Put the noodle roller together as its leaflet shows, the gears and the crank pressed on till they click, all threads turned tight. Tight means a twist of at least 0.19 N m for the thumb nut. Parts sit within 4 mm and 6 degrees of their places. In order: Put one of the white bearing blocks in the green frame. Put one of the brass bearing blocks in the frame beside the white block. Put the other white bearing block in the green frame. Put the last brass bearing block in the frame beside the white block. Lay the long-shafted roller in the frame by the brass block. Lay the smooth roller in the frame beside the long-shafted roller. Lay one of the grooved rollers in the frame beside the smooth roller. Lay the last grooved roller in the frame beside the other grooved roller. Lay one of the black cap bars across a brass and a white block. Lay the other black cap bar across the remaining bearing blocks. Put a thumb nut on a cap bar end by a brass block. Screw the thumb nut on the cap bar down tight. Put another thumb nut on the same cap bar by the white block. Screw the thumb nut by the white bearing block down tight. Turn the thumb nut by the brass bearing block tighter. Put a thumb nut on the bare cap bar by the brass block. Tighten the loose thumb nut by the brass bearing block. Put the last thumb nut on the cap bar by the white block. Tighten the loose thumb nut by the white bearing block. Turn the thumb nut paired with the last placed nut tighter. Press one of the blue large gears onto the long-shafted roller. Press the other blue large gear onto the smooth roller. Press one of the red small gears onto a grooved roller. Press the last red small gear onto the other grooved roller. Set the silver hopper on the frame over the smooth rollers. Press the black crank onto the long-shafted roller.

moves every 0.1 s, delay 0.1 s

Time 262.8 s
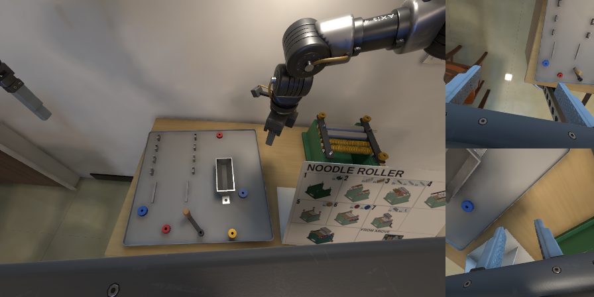C556 R535624342500600500538500592043e589530330 L393572319500600500599500489110e362497265 E497556

R458507459499453501500
R465513455499453500500
R470518452500453500503
R476523448500453500500
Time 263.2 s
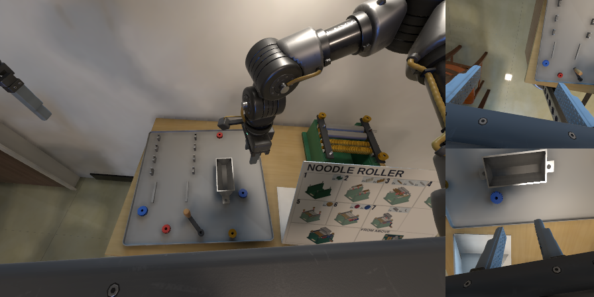C556 R518626326500600500473500596043e572530334 L393572319500600500599500489110e362497265 E497556

R480526446500454500500e452520503
R485529444500455500500e451526501
R489532443499456500500e449530498
R492532444499458500500e448535494
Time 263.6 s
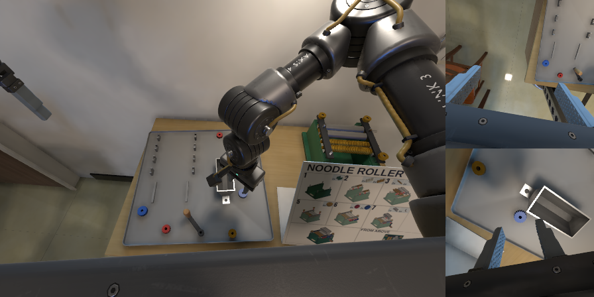C556 R510637304500600501420500560046e552538335 L393572319500600500599500489110e362497265 E497556

R492531448500461500500
R493530457500468500500
R495529466500475500500
R498525481500485500500
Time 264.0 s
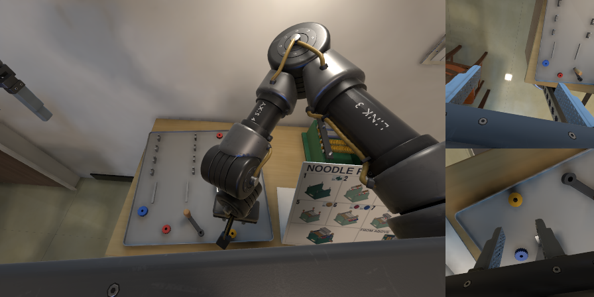C556 R507650283500600500401500510046e532553331 L393573319500600500599500489110e362497266 E497556

R499520492
R500512499500499501500
hold
hold
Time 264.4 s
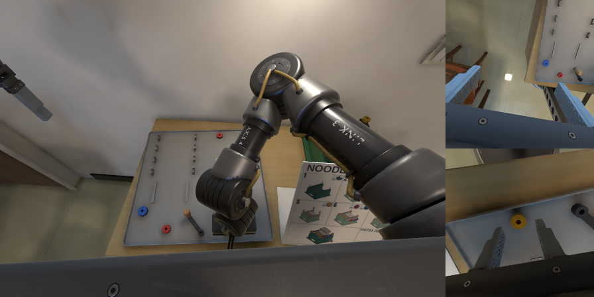C556 R506658278500600500400500497046e527563329 L393573319500600500599500489110e362497265 E497556

hold
R500504499
R501509499
R501514500500500499500
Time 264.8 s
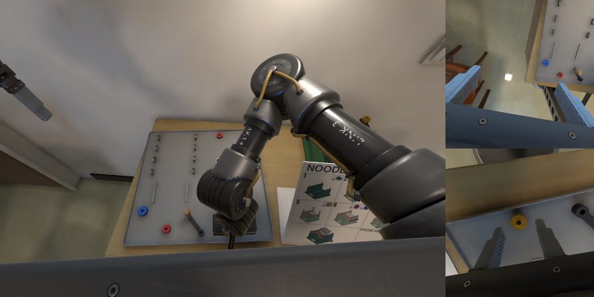C556 R506659278500600500400500497046e528564329 L393573319500600500599500489110e362497266 E497556

R501516500
R501515500
R500511500
hold
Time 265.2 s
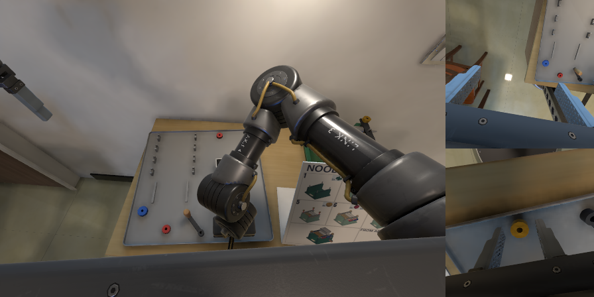C556 R506665278501600500400501497046e529569328 L393573319500600500599500489110e362497265 E497556

hold
hold
R500500500500500500460
R500500500500500500460
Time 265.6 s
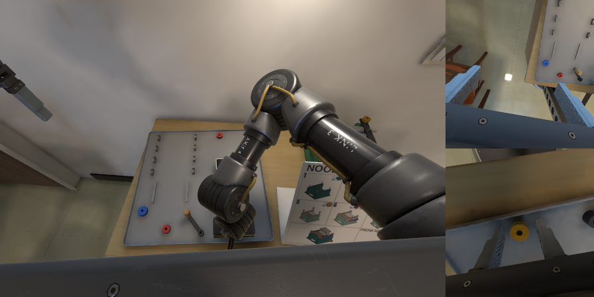C556 R506666278500600500400500497046e529571328 L393573319500600500599500489110e362497265 E497556

R500500500500500500460
R501500500500500500472
hold
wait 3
R500491500
